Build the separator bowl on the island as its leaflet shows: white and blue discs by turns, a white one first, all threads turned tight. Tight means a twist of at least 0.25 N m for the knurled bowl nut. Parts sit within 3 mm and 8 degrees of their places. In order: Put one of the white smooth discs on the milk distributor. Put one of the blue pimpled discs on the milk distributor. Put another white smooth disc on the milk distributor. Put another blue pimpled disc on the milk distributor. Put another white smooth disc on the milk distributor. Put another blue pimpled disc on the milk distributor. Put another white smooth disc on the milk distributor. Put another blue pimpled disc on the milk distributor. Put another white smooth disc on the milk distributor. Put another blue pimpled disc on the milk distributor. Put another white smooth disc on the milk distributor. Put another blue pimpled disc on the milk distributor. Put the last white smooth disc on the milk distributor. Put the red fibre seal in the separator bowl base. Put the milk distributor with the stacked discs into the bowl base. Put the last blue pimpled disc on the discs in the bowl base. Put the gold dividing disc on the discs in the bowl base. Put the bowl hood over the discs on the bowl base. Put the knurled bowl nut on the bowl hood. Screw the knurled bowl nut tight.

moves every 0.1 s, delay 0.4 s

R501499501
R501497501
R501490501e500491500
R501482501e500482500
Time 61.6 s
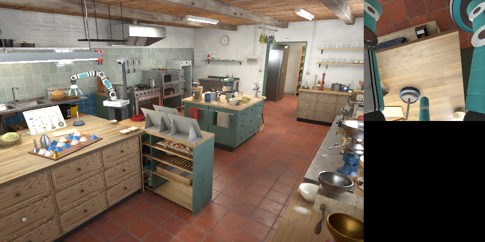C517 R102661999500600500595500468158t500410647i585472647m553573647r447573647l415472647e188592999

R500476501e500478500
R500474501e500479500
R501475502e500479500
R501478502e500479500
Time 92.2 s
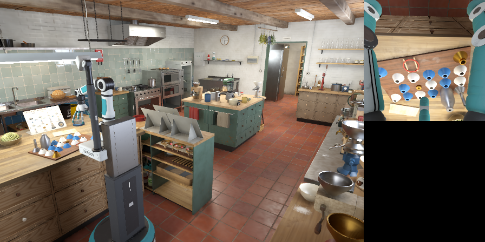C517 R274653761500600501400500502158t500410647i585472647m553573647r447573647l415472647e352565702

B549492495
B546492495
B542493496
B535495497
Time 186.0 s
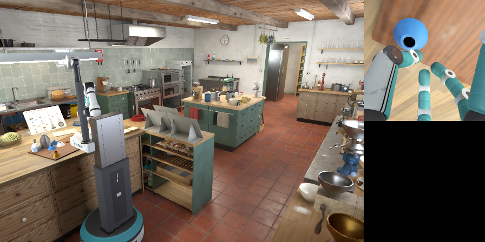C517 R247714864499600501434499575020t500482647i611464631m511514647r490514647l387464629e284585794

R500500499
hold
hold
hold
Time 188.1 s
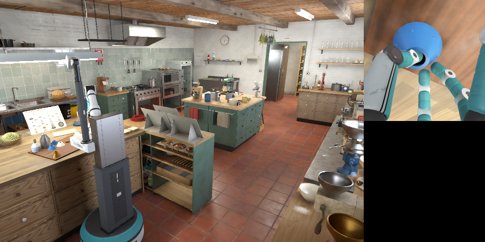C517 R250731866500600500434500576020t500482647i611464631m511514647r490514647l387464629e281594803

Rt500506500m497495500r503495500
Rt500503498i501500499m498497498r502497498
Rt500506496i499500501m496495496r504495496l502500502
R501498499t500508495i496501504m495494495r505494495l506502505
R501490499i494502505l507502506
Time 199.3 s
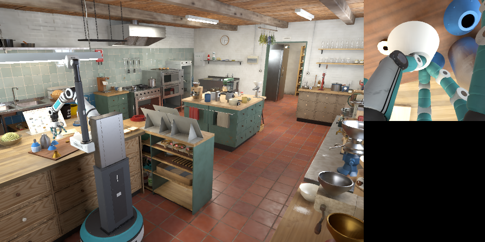C517 R177708816500600500401500515005t500490646i599468640m505509646r494509645l403468641e254593775

R463484470504524506500
R462490469504523507500i497501501m498494496
R462492468503522507500i496501502l502501501
R462493469503522506500
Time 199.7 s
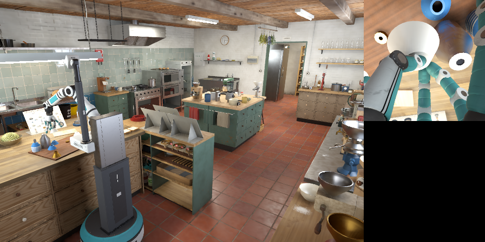C517 R167691809495600503406495532004t500490646i594470643m505509646r494509645l408470644e256587769

R463500470504521506500
R467510473504520506500
R480527483502512504500
R493540493
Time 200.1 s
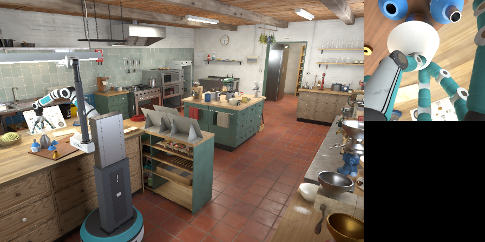C517 R149686795489599511424484562004t500490646i590471645m505508645r494509645l410471645e251590762

R500536499
R502524500500500501500
R502511500m499494498
R502503500
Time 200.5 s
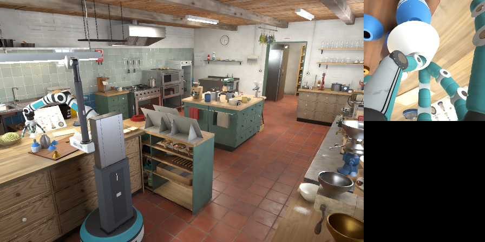C517 R137695785487597519441477577004t500490646i589471645m505508645r494509645l411471645e241599757

hold
hold
Rt500505497m499496498r501496498
Rt500502499m499499499r500499499
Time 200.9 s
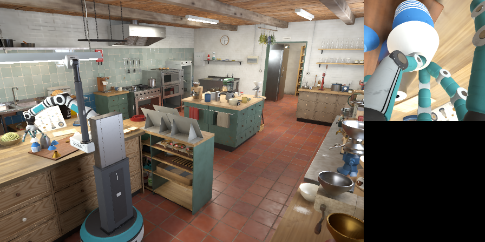C517 R137705785486597519441477578004t500490646i589471645m506508646r494509645l411471645e238603757

Rt500499500m500501500r500501500
Rm501501500r500501500
Rt500499500r500501500
Rm501501500r499501500
Rt500497500m502502500r498502500
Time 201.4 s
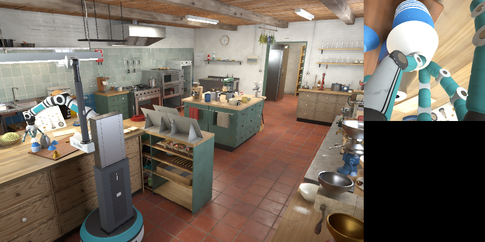C517 R137705785486597519441477577005t500490646i589471645m506508646r494509645l411471645e238603757

Rt500495500i507498496m503504500r497503500l493498496
Rt500495500i513496492r498503501l487496492
Ri516495490r498503501l485495491
Ri513496492l485495490
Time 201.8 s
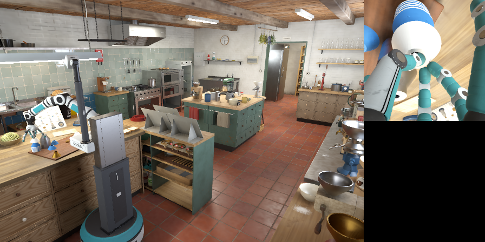C517 R137705785486597519441477577008t500488646i589471645m507510646r493510645l411471645e238603757

Ri509497493l489496492
Ri508497494m500501500l493498494
Ri506498495l496499496
Rl497499497
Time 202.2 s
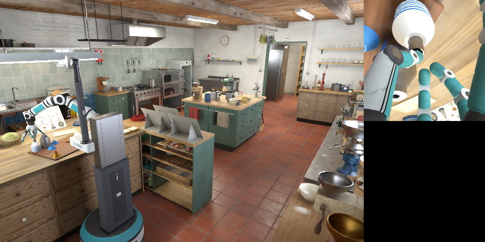C517 R137705785486597519441477577017t500483646i600468639m510513646r491513646l400468639e238603757

R502497500
R502485501
R504472504500501500500l497499497
R509470515498508500500
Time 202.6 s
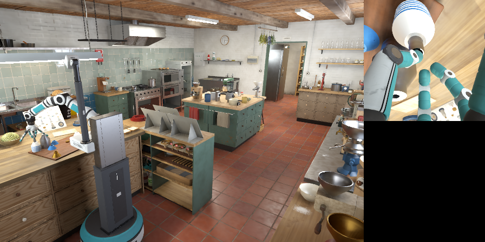C517 R137705785486597519441477577019t500483646i611464630m510514646r490514646l390464632e238603757

R516476527495517499500
R521490538494523499500
R524502544493527499500
R526509545493528499500
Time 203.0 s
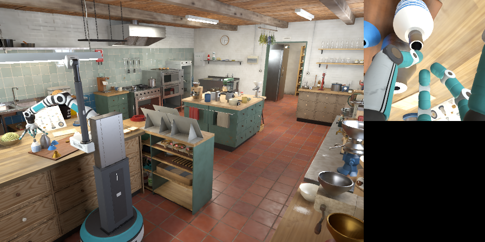C517 R137699786486597519442477578019t500483646i613463629m510514646r490514646l389464631e240601757

R526509546493528499500
R526509546493528499500
R525512544493528499500
R522519539494525499500
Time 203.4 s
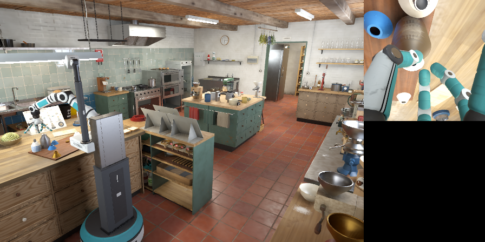C517 R146694801493599514470485594019t500483646i613463629m510514646r490514646l389464631e243599765

R519529532495521499500
R512539519497512499500
R506546508
R502542502
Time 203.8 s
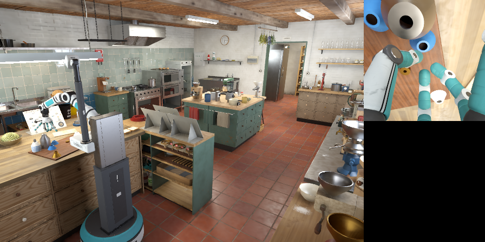C517 R157699821498600504513496599019t500483646i613464629m510514646r490514646l389464631e245603776

R501532501
R502517500501500501500
hold
hold
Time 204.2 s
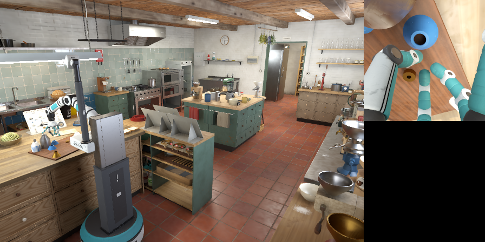C517 R162716830500600499532501595019t500483646i613464629m510514646r490514646l389464631e243612784

hold
R501505500
R501510500
R502511500
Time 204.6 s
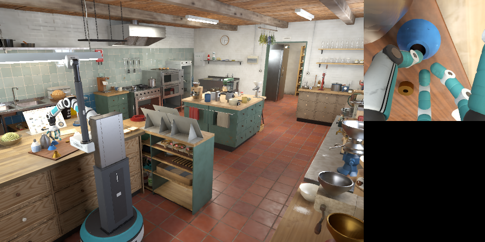C517 R162725831500600500532500595019t500483646i613464629m510514646r490514646l389464631e241616785

R502510500
hold
R501500500
R501499500
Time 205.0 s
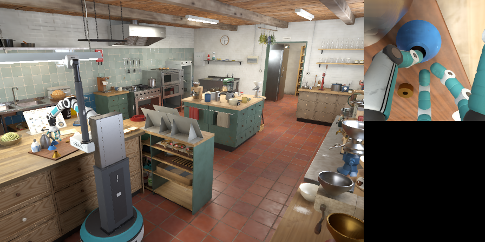C517 R162728831500600500532500595019t500483646i613464629m510514646r490514646l389464631e240618785

hold
Rt500501500m500499500r501499500l498499498
Rt500504500m498496500r502496500
hold
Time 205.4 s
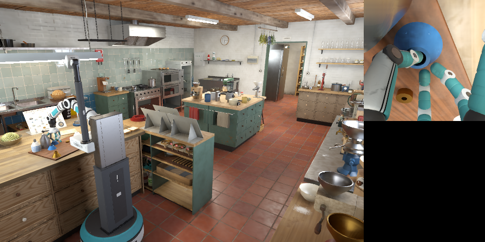C517 R162731830500600500532500595019t500483646i613464629m510514646r490514646l389464631e240619785

Rt500504500m497496500r503496500
Rt500504500m497496500r503496500
Rt500502499m498498499r502498499
Rt500505497i498501502m497496497r503496497l502501502
Rt500508495i494502505m496494495r504494495l506502505
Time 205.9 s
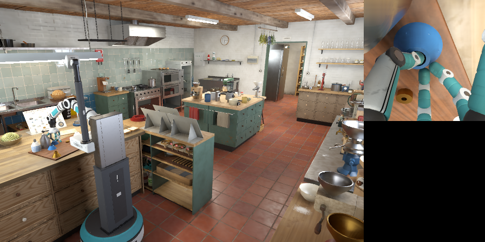C517 R162731830500600500532500595012t500486646i613464629m509511647r492511647l388463630e240619785

R502497500t500507496i493502506l508503507
R502489500t500507496i494502505m496495496r504495496l508502506
R501478500i494502505r504495497l504501503
R501463500i494502505l502501501
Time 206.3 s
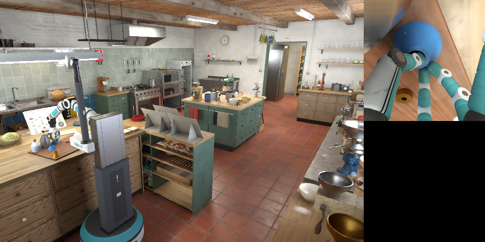C517 R162731830500600500532500595008t500488646i612464630m507509646r493509646l389464631e240619785

R502453500i494502504
R501447499i497501502l499500499
R499448495500499500500i498500501
R494452487501495500500i497501502
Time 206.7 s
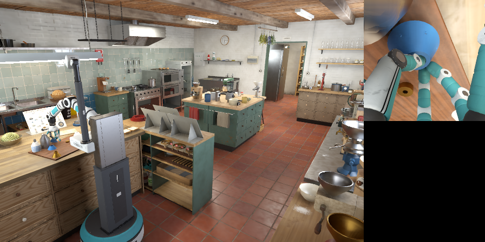C517 R162724830500600500532500595005t500489645i604466637m507508645r494508645l401467640e241616785

R490458478502490500500
R485468469505481500500i497501502
R481477463507473501500
R478485457507471501500
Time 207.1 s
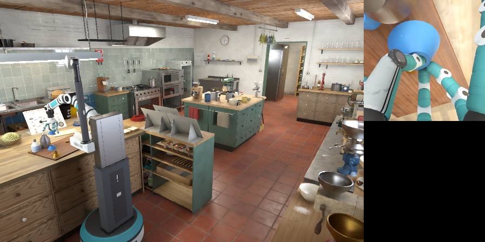C517 R161702829499600501531500595005t500489645i599468640m507508645r494508646l405469643e245606781

R478490455507471501500
R477491454507471501500
R478493454507472501500
R479499457506473502500
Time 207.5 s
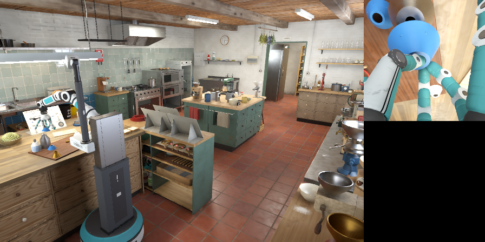C517 R153689814497600508499492600005t500489645i596469642m507508645r494508646l405469643e246599772

R482508464505475502500
R489526477503485501500
R496541490
R500539498
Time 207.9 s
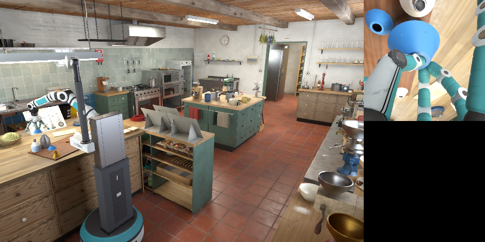C517 R142686794490598517457481588005t500489645i596469642m507508645r494508646l405469643e244597761

R501525499500500501500
R502511499
hold
hold
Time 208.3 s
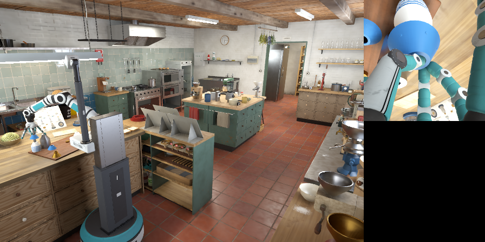C517 R137700786487597518441477578005t500489645i596469642m507508645r494508646l405469643e240601757

hold
Rt500504498m497497498r503496498l496499498
Rt500502499m499499499r501499499l499500499
Rt500499500m500501500r500501500l501500500
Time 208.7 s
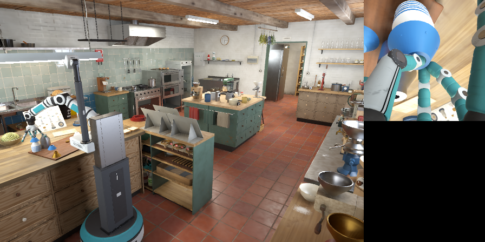C517 R137705785486597518441477578005t500489645i596469642m507508645r494508646l405469643e238603757

Rm500501500
Rt500499500m500501500r499501500l503501502
Rm501501500l501500501
Rt500496500i504499497m502503500r497503500l498499499
Ri509497493m502503500r497504500l488496492
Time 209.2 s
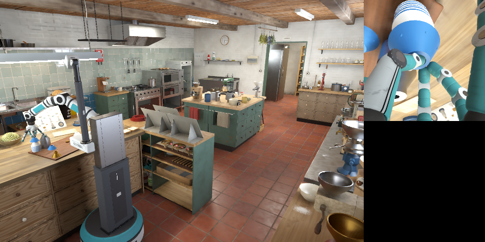C517 R137705785486597518441477578008t500488646i596469642m507509646r493509646l405469643e238603757

Rt500496501i510497493m502503501l487496491
Ri512496491r499503501l492497494
Ri509497493m501502501l495498496
Rt500499500l495498495
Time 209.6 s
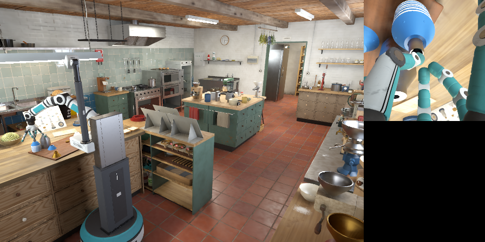C517 R137705785486597518441477578012t500486645i597468641m509511645r491511646l405469643e238603757

Rt500499500i503499497l495499495
hold
Rl495498495
R502497501i503499497l494498495
